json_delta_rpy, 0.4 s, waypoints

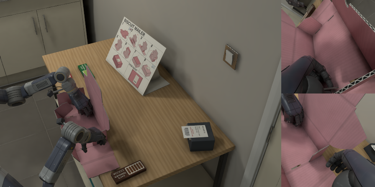R 545 -192 924, -6 10 -99, 89 45 -1, 56, tips 15 12 124, 21 82 125, 4 82 125, -12 83 122, -27 84 109. L 598 115 835, 19 18 -97, -23 96 13, 13, tips 14 -27 126, 20 -39 112, 3 -70 123, -12 -73 122, -27 -74 109. Base. Camera 299 -1198 2092, 33 68 -65, 90 -44 0

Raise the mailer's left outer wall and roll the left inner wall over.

{"right": {"position": {"x": -3.2, "y": -14.1, "z": 0.2}, "rotation": {"roll": 2.5, "pitch": 2.0, "yaw": -8.2}, "thumb": {"thumb_x": -0.1, "thumb_y": -0.1, "thumb_z": 0.0}, "index": {"index_x": 0.5, "index_y": 0.5, "index_z": -0.1}, "middle": {"middle_x": 0.0, "middle_y": 0.1, "middle_z": -0.1}, "ring": {"ring_x": 0.0, "ring_y": 0.2, "ring_z": 0.0}, "little": {"little_x": 0.1, "little_y": 0.1, "little_z": -0.1}}, "left": {"position": {"x": 0.4, "y": 2.8, "z": -18.3}, "rotation": {"roll": 0.2, "pitch": 1.3, "yaw": 0.1}, "grip": 0.00, "thumb": {"thumb_x": 4.1, "thumb_y": -8.6, "thumb_z": -1.3}, "index": {"index_x": 0.0, "index_y": 3.3, "index_z": -2.5}, "middle": {"middle_x": 0.6, "middle_y": -2.2, "middle_z": 3.0}, "ring": {"ring_x": 0.0, "ring_y": 0.1, "ring_z": 0.0}, "little": {"little_x": -0.7, "little_y": -0.1, "little_z": 0.0}}, "base": {"forward": -0.1, "left": 0.0, "turn_left": 0.1}}
